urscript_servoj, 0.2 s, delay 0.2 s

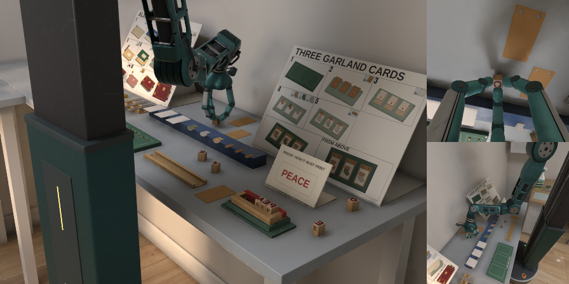R joints -19 9 89 32 -73 127, 438 183 885, 0 0 -100, -35 -94 0, 13, tips 0 -19 152, 15 9 151, -7 4 148. Torso joints 811. Base. Camera -588 -870 1406, 64 66 -38, 72 -69 0
servoj([-0.3340, 0.1609, 1.5475, 0.5512, -1.2670, 2.2126])
rq_move(232)
set_thumb([0.000, -0.019, 0.152])
set_index([0.015, 0.009, 0.151])
set_middle([-0.007, 0.004, 0.148])
set_torso([0.811])
set_base([0.000, 0.000, 0.0000])

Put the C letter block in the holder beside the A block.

servoj([-0.2609, 0.0754, 1.8702, 0.5038, -1.4448, 2.3750])
rq_move(254)
set_thumb([0.000, -0.010, 0.148])
set_index([0.003, 0.002, 0.145])
set_middle([-0.004, 0.002, 0.146])
set_base([0.000, 0.000, -0.0003])
